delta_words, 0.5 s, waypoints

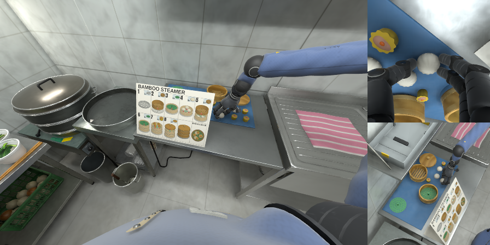R 252 585 587, -14 97 21, -94 -6 -34, 41, tips 0 -35 177, 15 29 178, -15 28 178. Base. Camera 619, 0 75 66, 100 0 0

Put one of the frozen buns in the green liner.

R left 1 up 12 ccw 1 close 18t500514496i500490497m500491498 B500500500
